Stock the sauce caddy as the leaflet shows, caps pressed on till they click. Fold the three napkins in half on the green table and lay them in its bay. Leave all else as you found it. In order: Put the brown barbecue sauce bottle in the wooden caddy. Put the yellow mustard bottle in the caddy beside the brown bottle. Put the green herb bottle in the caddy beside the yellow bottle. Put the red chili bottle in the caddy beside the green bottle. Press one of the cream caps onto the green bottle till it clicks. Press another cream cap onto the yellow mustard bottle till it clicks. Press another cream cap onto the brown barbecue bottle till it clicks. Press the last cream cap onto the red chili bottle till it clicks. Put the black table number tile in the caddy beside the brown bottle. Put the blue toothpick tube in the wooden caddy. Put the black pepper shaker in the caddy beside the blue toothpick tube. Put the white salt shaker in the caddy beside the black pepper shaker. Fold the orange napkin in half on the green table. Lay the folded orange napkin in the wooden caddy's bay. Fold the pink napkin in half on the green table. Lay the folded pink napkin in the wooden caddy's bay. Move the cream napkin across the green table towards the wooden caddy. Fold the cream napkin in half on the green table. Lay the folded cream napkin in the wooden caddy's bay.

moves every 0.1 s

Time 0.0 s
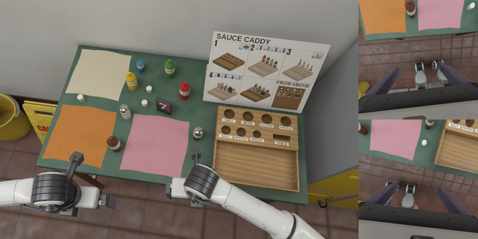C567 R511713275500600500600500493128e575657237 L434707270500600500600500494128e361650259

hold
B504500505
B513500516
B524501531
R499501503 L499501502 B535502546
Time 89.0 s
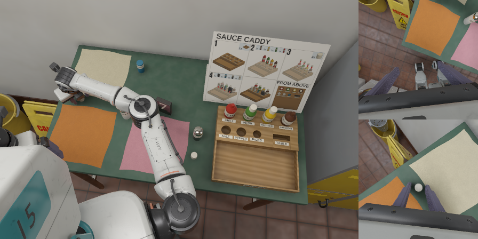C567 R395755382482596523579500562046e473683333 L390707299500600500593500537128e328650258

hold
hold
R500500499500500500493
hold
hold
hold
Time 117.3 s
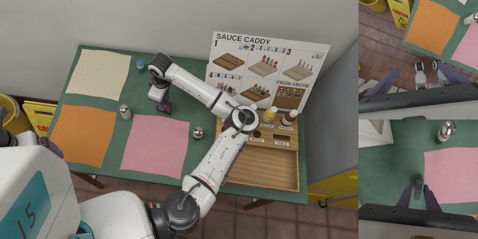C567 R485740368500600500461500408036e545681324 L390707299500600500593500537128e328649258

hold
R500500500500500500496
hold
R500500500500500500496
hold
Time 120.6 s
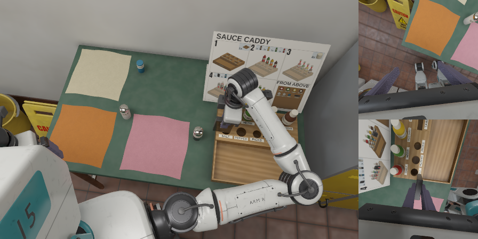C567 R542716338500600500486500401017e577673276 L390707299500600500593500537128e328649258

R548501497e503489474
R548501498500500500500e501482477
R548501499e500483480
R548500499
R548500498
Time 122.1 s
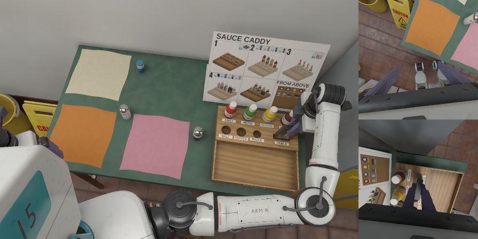C567 R601727335500600500486500401017e578667264 L390707299500600500593500537128e328649258

hold
hold
hold
R500500501
R500501501
R500502501
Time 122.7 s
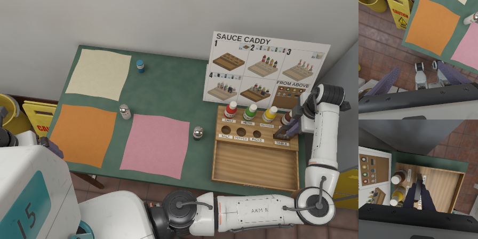C567 R601727336500600500486500401017e578667264 L390707299500600500593500537128e328649258

R500502501
R500503500
R500504500
R500505500
R500505500
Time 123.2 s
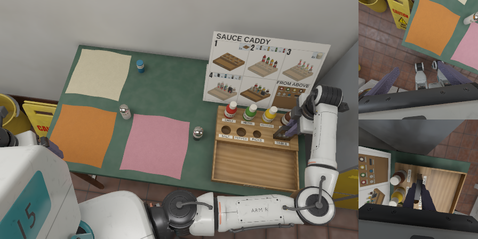C567 R601730336500600500486500401017e578667264 L390707299500600500593500537128e328649258

R500505500
R500505500
R500505500
R500505500
R500505500
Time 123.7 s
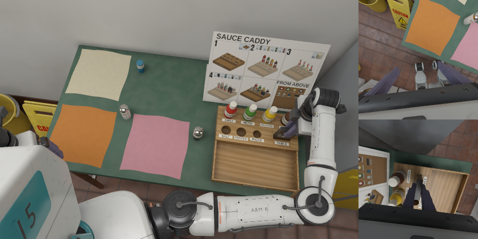C567 R601733336500600500486500401017e578667264 L390707299500600500593500537128e328649258

R500505500
R500505500
R500505500
R500505500
R500504500
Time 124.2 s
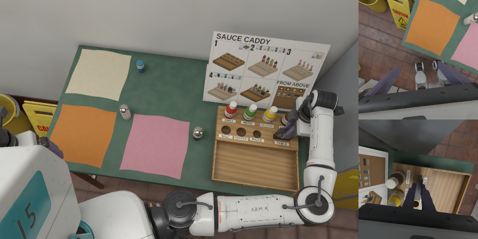C567 R601736336500600500486500401017e578667264 L390707299500600500593500537128e328649258

R500503500
R499503500
R500503500
R500503500
R500504500
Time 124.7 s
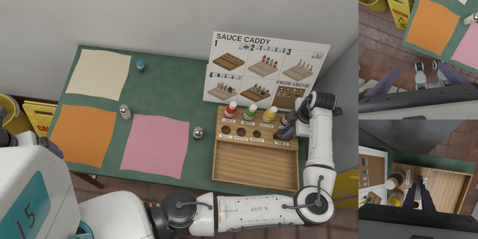C567 R601737336500600500486500401017e578667264 L390707299500600500593500537128e328649258

R500505500
R500500500
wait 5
R500501500500500500518
hold
hold
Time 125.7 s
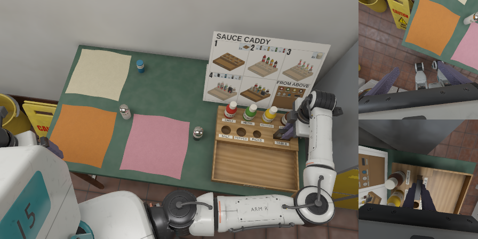C567 R601737336500600500486500401017e578667264 L390707299500600500593500537128e328649258

hold
hold
hold
hold
hold
R500494500
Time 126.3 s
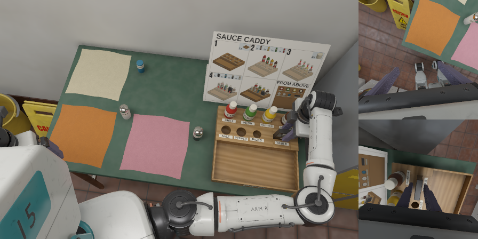C567 R601737336500600500486500401035e578667264 L390707299500600500593500537128e328649258

R500487500
R500480499
R499474500
R495469501500498500500
R487468503500495499503
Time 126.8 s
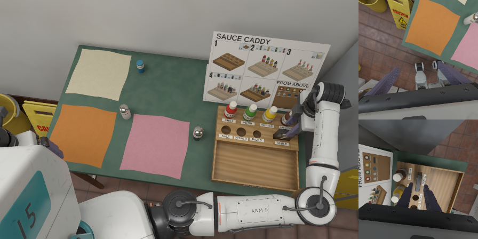C567 R599723336500600500489500401035e578665264 L390707299500600500593500537128e328649258

R473477507500491498500
R460489511500487498505e500503503
R454496512501485498500e500504504
R452498512501484498500e500503507
R452500512500484499500e500504512
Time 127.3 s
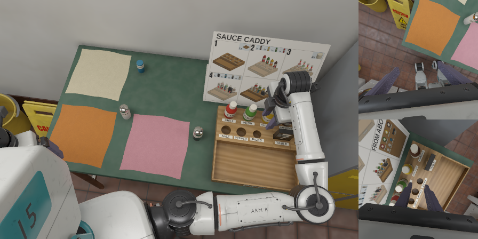C567 R576718342505600502515502401040e578666266 L390707299500600500593500537128e328650258

R452500513500484499504
R452500512501484498500
R452500512501484498500
R452500513501484499500
R452501515501484499504
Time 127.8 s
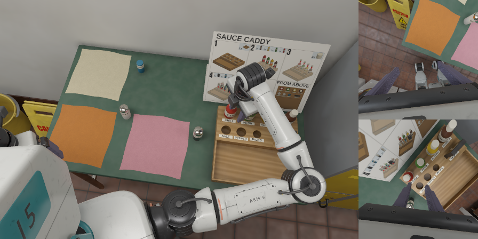C567 R549718349508600506545502411048e576668278 L390707299500600500593500537128e328649258

R453501517501484498500
R454501518501483498500
R454501520501483499500
R455502523502484499500
R457503525503484498500
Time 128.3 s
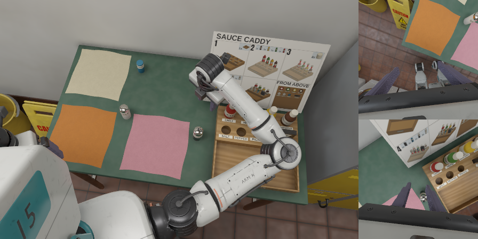C567 R523719360509599511571502430048e568675300 L390707299500600500593500537128e328649258

R457503527503483498503
R458503529503483499500
R459504530503483499500e474506530
R461504532504483499500
R462504534504483499500
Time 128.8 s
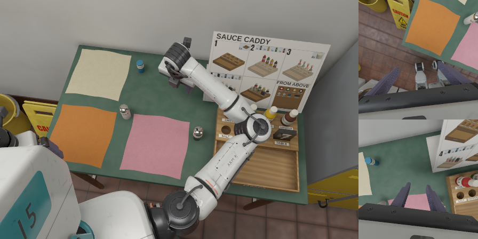C567 R500721377507598519590502457051e553680319 L390707299500600500593500537128e328650258

R463505535504484499500
R464506537504484499500
R465506537504484499500
R465505537505484500500
R465505537505483500500
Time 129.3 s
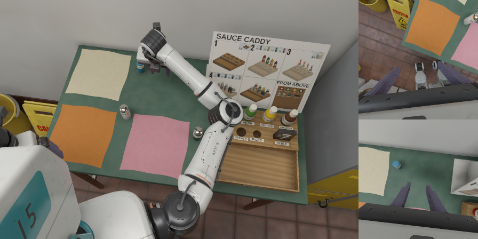C567 R480724397501596527599502487051e534682331 L390707299500600500593500537128e328649258

R466506538505483499500
R465506538504484499500
R465506536504484500500
R469512533505486500500
R474519529504488499500
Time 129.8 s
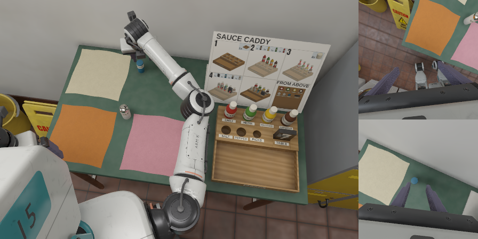C567 R461729416494595532599501517051e513681337 L390707299500600500593500537128e328649258

R483526519503492500500
R493531509502496500500
R500530504
R500525502
R500519500
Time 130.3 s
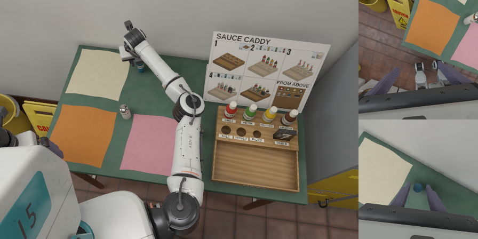C567 R457744420493594533597500523051e507686338 L390707299500600500593500537128e328649258

R500512500
R501506500
hold
hold
R500500500
R500500500500500500497
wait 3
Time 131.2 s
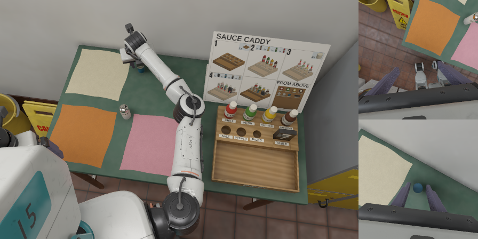C567 R457746420493594533597500523051e507688337 L390707299500600500593500537128e328650258

hold
R500500500500500500497
hold
R500500500500500500497
hold
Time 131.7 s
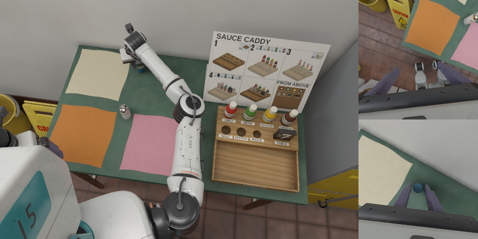C567 R457746420493594533597500523042e507688337 L390707299500600500593500537128e328650258

R500500500500500500497
hold
R500500500500500500497
hold
R500500500500500500497
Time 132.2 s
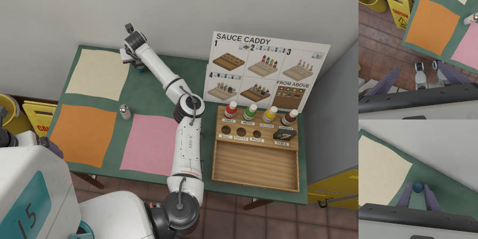C567 R457746420493594533597500523036e507688337 L390707299500600500593500537128e328650258

hold
R500500500500500500497
hold
R500500500500500500497
hold
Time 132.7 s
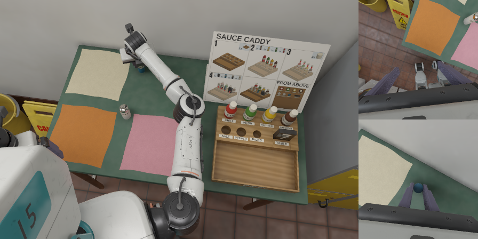C567 R457746420493594533597500523029e507688337 L390707299500600500593500537128e328650258

R500500500500500500497
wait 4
R500494500
R500486500
R500478500
R501473499
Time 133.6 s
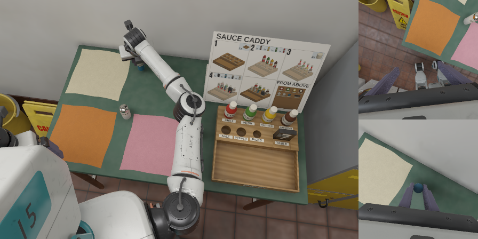C567 R457740420493594533597500523029e507685338 L390707299500600500593500537128e328650258

R502465498
R505461495500501500500
R512465485500503500500
R520474474500505500500
R527485467500506500500
